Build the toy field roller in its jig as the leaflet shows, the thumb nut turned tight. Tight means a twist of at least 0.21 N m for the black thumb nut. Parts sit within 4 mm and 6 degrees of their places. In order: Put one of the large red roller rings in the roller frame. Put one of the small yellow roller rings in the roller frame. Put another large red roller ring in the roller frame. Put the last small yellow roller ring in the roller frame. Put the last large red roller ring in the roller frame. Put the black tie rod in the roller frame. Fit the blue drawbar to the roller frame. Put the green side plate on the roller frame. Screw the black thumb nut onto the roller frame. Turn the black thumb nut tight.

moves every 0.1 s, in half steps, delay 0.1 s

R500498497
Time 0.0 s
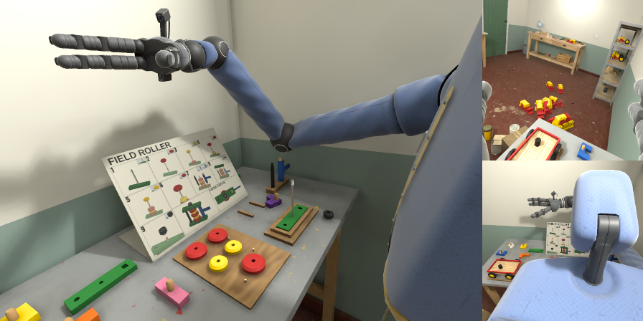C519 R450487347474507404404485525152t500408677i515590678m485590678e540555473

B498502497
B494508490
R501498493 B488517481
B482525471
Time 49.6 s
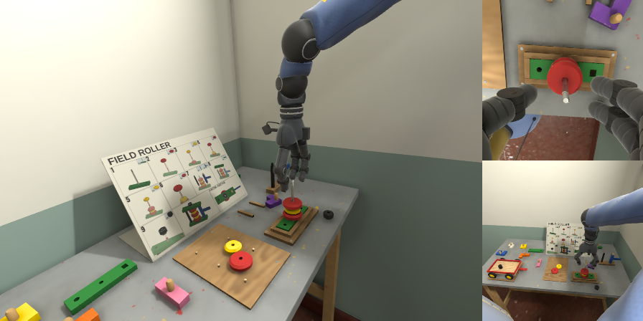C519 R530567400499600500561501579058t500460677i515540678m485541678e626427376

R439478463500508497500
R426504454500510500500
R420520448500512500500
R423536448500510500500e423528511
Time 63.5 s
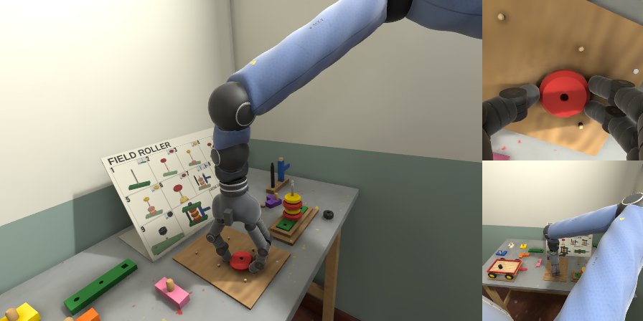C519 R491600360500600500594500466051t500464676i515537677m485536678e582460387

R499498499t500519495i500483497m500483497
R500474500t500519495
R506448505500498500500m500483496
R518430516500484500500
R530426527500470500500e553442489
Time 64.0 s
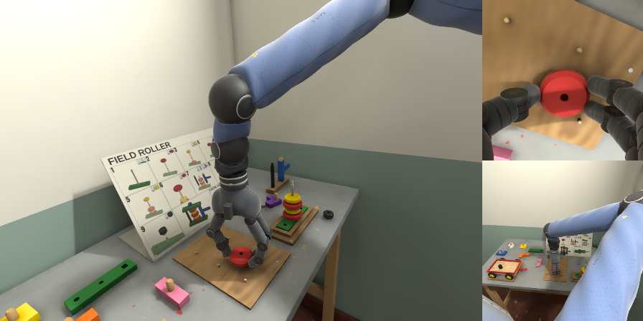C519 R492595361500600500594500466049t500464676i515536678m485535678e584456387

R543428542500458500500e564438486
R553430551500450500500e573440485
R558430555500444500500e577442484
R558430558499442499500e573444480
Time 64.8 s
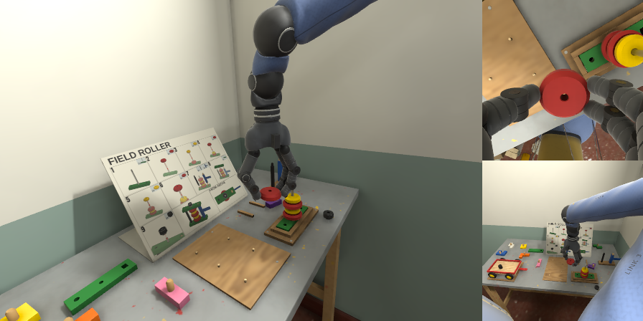C519 R514565383499600499593501536049t500464676i515536678m485535678e614431378

R556484557501444499500
R550496549500448500500
R540504539500460500500e524494495
R530508530501474499500
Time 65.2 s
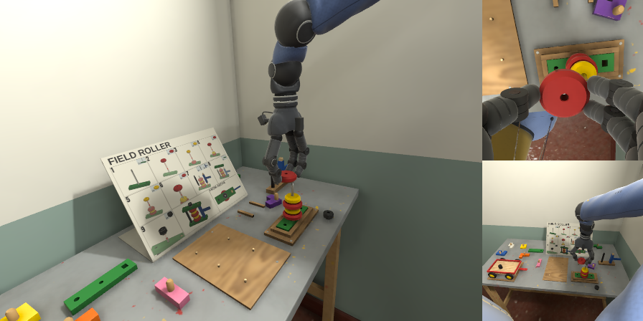C519 R527561395499600499571501571049t500464676i515536678m485535678e626426376

R515504516501488499500
R504500504501496499500
hold
R498498496
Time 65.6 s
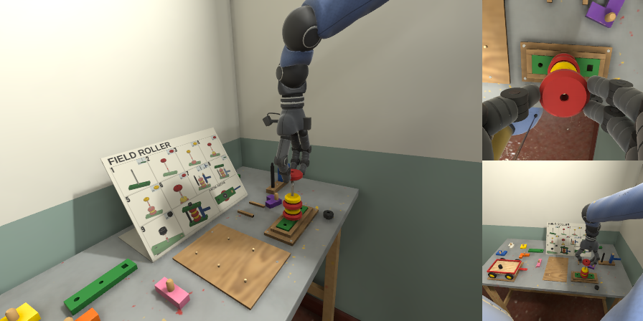C519 R531563400500600499561501579049t500464676i515536678m485535678e627425375

hold
hold
R497498497
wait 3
R499504499
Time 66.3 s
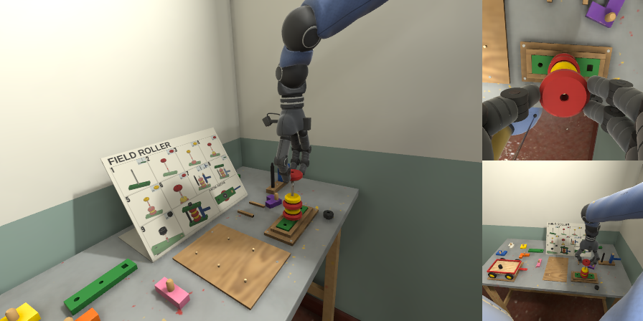C519 R531563400500600500562500579049t500464676i515536678m485535678e627425375

R499512499
R499514499
R499510499
hold
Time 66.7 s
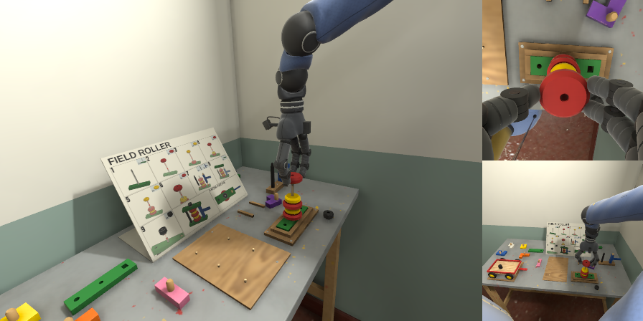C519 R531565400500600499561500579049t500464676i515536678m485535678e627427376

hold
hold
hold
R497518497
R497536497
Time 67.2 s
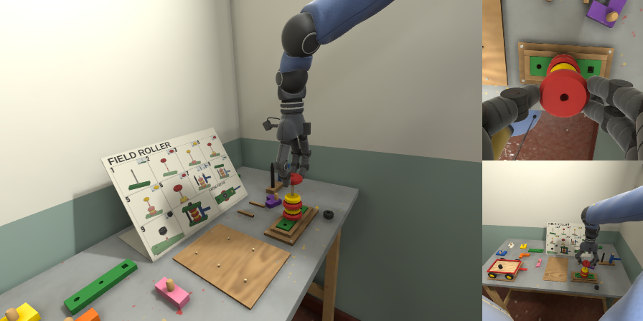C519 R531566400500600500562500579049t500464676i515536678m485535678e626427376

R499542499
R500538497
R498530496
R498522496
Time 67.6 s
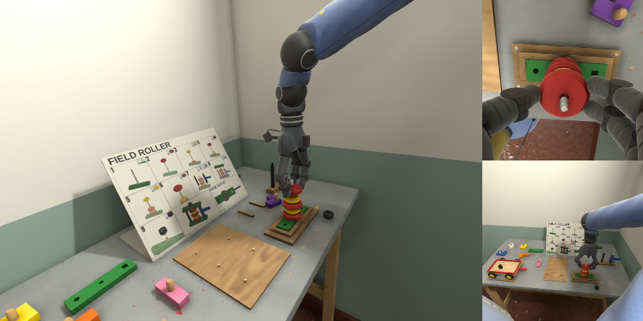C519 R531575400500600499562500579049t500464676i515536678m485535678e625432380

R500510497
R500502497
hold
hold
R499500499t500510498i500492499m500492499
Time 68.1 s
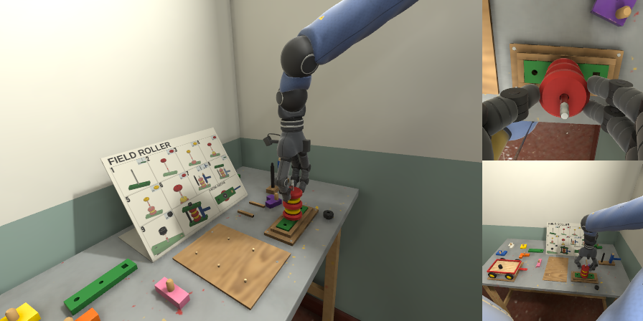C519 R531577400500600500562500579049t500464676i515535678m485535678e624434381

Rt500501500i500499500m500499500
Rt500499500i500502500m500501500
R497496497t500498500i500503500m500503500
R497472497t500497500i500503500m500503500
R499446499e510472480
R499430504m500502500e513464474
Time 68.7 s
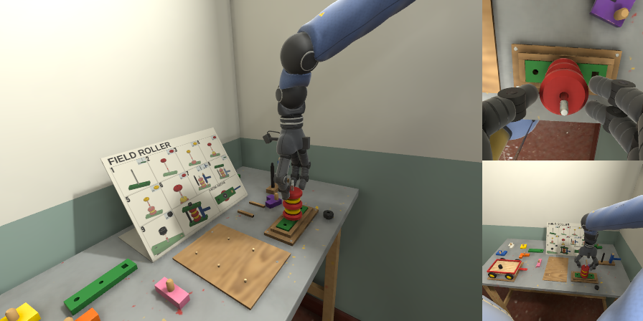C519 R531574400500600500562500579056t500461676i515539678m485538678e625433380

R498430514500506500500i500501500e512472478
R494450527500532500500t500499500e507494495
R492472539500560500500e503514511
R491490549499572499500e497528521
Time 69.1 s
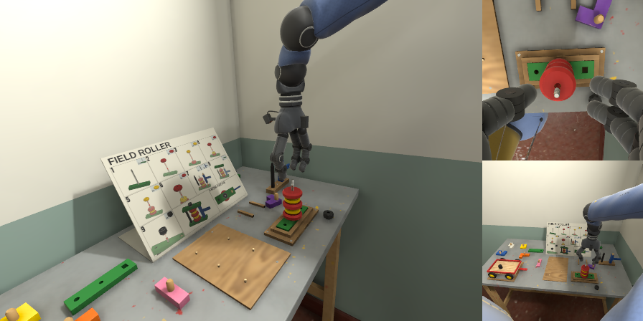C519 R531561405500600500574500568058t500459676i515539678m485540678e627427376

R490498553499572499500e494534524
R491500554500572500500e490536526
R491500554501572499500
R491502554501572499500
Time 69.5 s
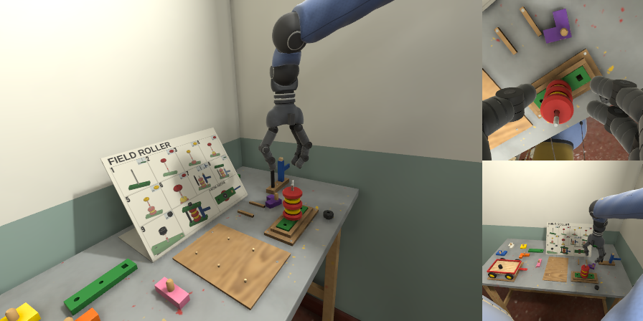C519 R529561417500600499598501519058t500459676i515540678m485540678e626433380

R490504556501572499500
R491504557501574499500
R490504556503574500500
R490504556503572500500
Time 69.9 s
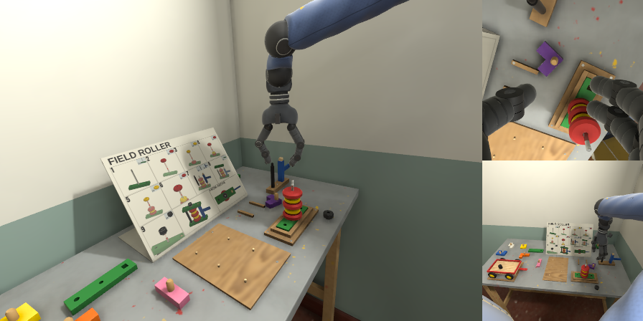C519 R527562430500600498593500464058t500459676i515540678m485540678e624441385

R490506556501572499500e477538519
R490506556501572499500e473538518
R488506554501572499500e471542520
R490504556501572499500e473542518
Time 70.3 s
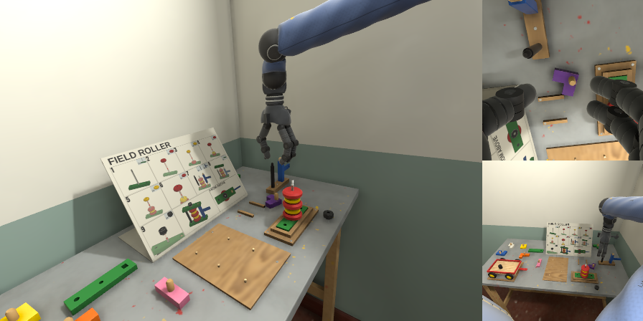C519 R526564442500600499561499421058t500459676i515540678m485540678e620449390

R491506554501572499500e470544518
R492506550501566499500e465526509
R491504543503556500500e462510500
R494498524503532500500e476504500
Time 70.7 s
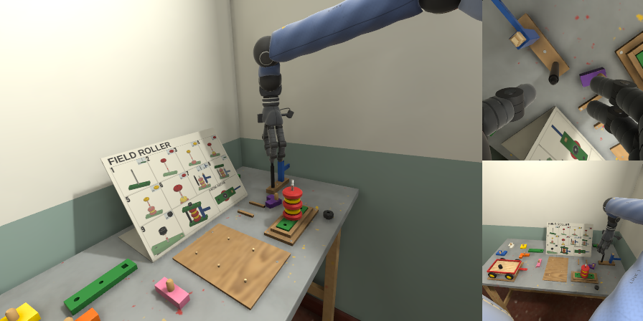C519 R524566454500600498513498401058t500459676i515540678m485540678e614456393

hold
hold
hold
Rt500504500i500496500m500496500
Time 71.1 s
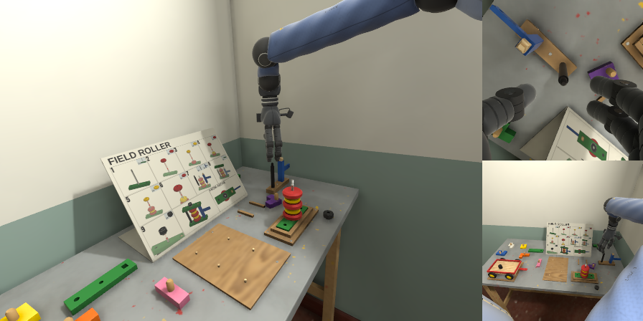C519 R524566457499600499504499400058t500459676i515540678m485540678e611455392

Rt500512500i500488500m500488500
R497498497500502500500
R499500499t500512500i500488500m500488500
R500516500501500499500t500501500i500499500m500499500
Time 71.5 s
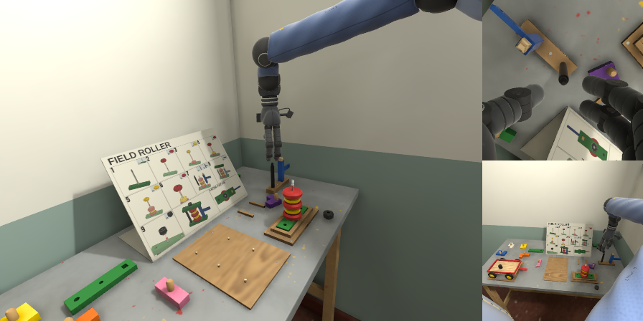C519 R524566457499600499504499400038t500469676i515529678m485529678e611455392

R500532500t500508498i500494499m500494499
R499540499501500499500t500504500i500495500m500496500
R499538499i500495500
R500532497t500499501i500500501m500500501
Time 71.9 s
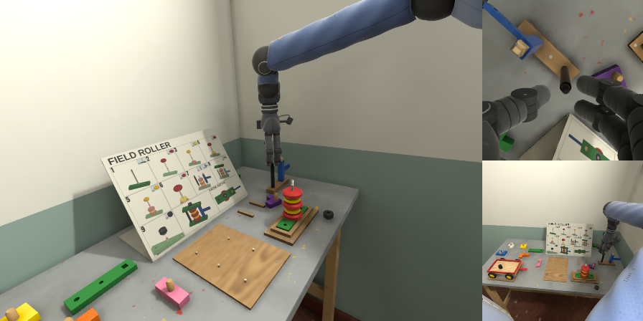C519 R524573457500600500504500400025t500476676i515523678m485524678e611459394

R498528496t500507498i500494498m500494498
R498516496t500501500i500499500m500498500
Rt500504499i500496499m500497499
R499496499t500497501i500502501m500502501
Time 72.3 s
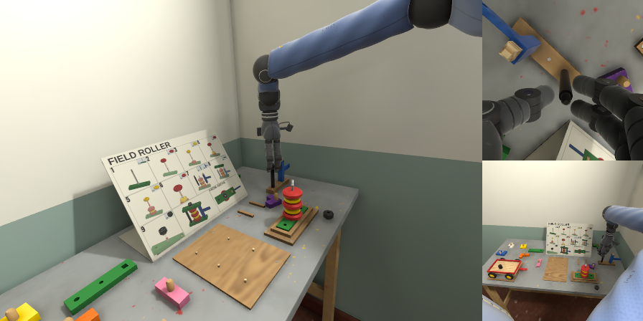C519 R524579457500600500504500400019t500479676i515520677m485521677e611463395

Rt500498501i500501501m500501501
Rt500502501i500498501m500498501
Ri500496500m500496500
Rt500504500i500495500m500495500
Rt500505500i500495500m500495500
Rt500505500i500495500m500495500
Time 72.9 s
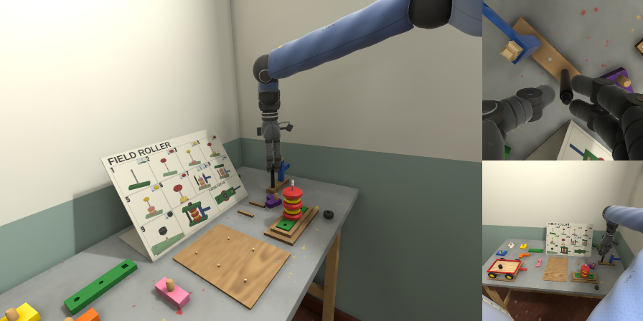C519 R524579457500600500504500400015t500481676i515518678m485518678e611463395

Ri500495500m500495500
Rt500505500i500495500m500495500
Rt500505500i500495500m500495500
Rt500499500i500494500m500499500
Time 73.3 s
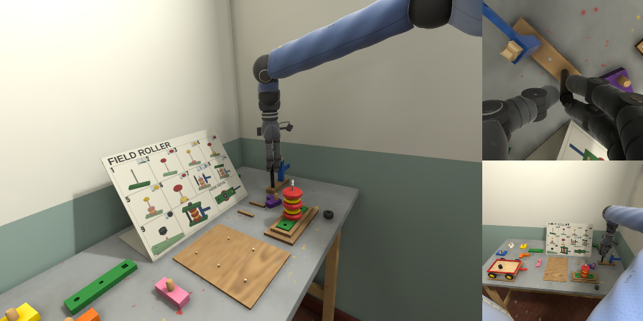C519 R524578457500600500504500400005t500486677i515512678m485513678e611463395

Rt500502499i500498499m500498499
Rt500505497i500496497m500496498
Rt500505498i500498498m500497498
R500494497i500497499m500497499
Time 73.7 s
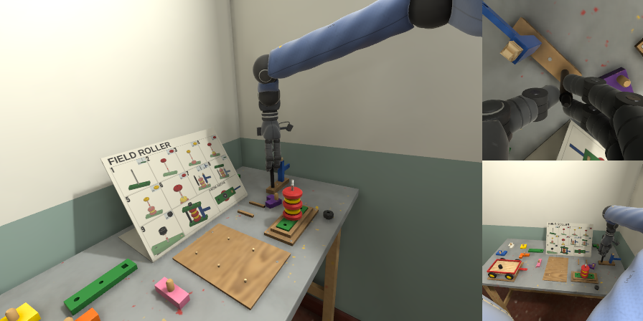C519 R524578457500600500504500400002t500486677i515510678m485511678e611463395

R500472497t500504499
R498450496
R498436496
R497434492
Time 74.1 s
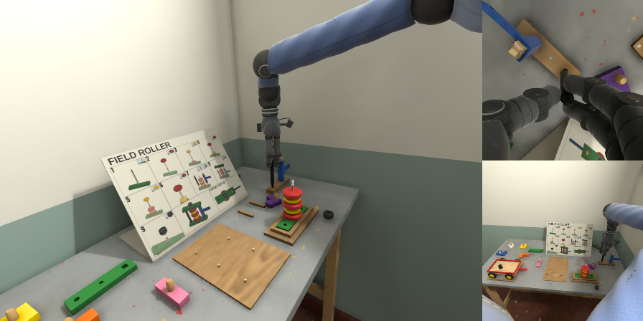C519 R524573457500600500504500400001t500487676i515510678m485511678e611460394

R493440475500496500500t500504498e496466483
R489456452500492500500
R484472429500486500500t500505498i500496498m500496498
R480488409499484499500
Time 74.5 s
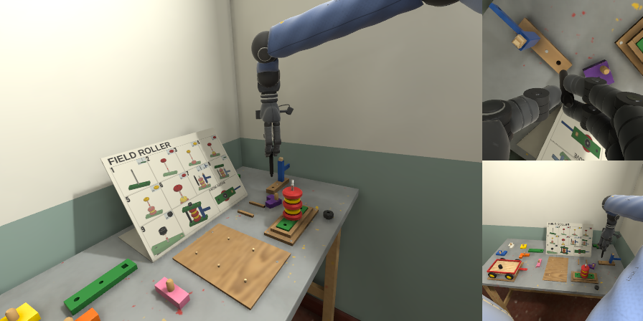C519 R523562452500600501507501400000t500488676i515510678m485511678e613452391

R478498399499482499500
R477500395500482500500t500505498e511486494
R477498392499480501500m500496499e508486494
R477496392497480500500e503488494
